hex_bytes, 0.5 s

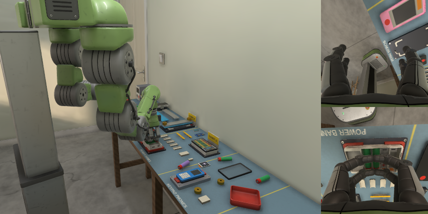R -48 550 1098, 0 100 0, -42 0 91, 0, tips 18 -7 130, 18 4 130, -18 5 130, -18 -6 130. L -298 451 1385, 0 100 0, 100 0 -7, 126, tips 18 74 147, 18 -74 147, -18 -74 147, -18 74 147. Base. Camera 580, 0 32 95, 100 0 0

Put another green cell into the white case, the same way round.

53837C73B81880E7E3C708006FB83C80095884480094C84A8006BC8497FB8027FD800800800000800800800800800800800800800800800800800800800
